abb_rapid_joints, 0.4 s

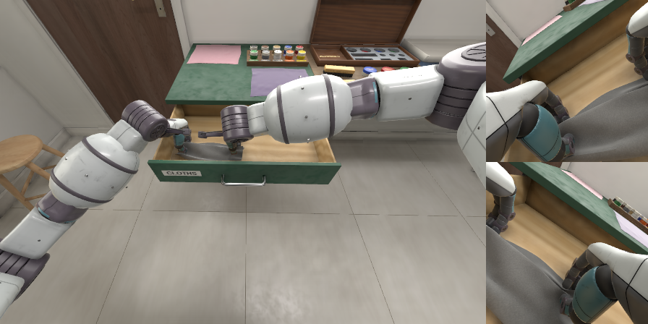R joints 125 26 -110 109 -137 72 -82, 732 43 691, 0 0 -100, 100 0 0, 16, tips 23 48 147, 29 80 151, 6 89 152. L joints 63 42 -30 115 30 -82 38, 741 243 691, -1 0 -100, -100 0 1, 23, tips 23 -45 148, 30 -83 152, 6 -94 152. Torso joints 281. Base. Camera 253 1 1223, 62 1 -79, 2 -100 0
T_ROB_R: MoveAbsJ [124.5,25.7,-110.0,108.8,-137.2,72.0,-82.5], vmax, fine, tool0;
T_ROB_R: g_MoveTo 16.1;
T_ROB_R: Set_thumb [23.4,47.9,147.4];
T_ROB_R: Set_index [29.2,80.1,151.5];
T_ROB_R: Set_middle [6.1,88.9,152.2];
T_ROB_L: MoveAbsJ [63.1,42.3,-29.9,114.5,29.8,-82.3,38.2], vmax, fine, tool0;
T_ROB_L: g_MoveTo 22.9;
T_ROB_L: Set_thumb [23.0,-45.2,148.1];
T_ROB_L: Set_index [29.6,-83.0,152.2];
T_ROB_L: Set_middle [5.9,-94.0,152.2];
Set_torso [280.7];
Set_base [0.0,0.0,0.0];

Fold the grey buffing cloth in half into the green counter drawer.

T_ROB_R: MoveAbsJ [124.4,25.6,-110.0,108.6,-137.1,71.8,-82.6], vmax, fine, tool0;
T_ROB_R: g_MoveTo 56.5;
T_ROB_R: Set_thumb [20.8,20.7,153.6];
T_ROB_R: Set_index [30.1,101.1,155.3];
T_ROB_R: Set_middle [5.6,96.8,155.7];
T_ROB_L: MoveAbsJ [63.0,42.2,-30.0,114.4,29.8,-82.2,38.1], vmax, fine, tool0;
T_ROB_L: g_MoveTo 19.1;
T_ROB_L: Set_thumb [22.2,-42.3,150.9];
T_ROB_L: Set_index [29.6,-80.0,153.1];
T_ROB_L: Set_middle [5.9,-87.4,153.2];
Set_base [0.1,0.0,0.0];
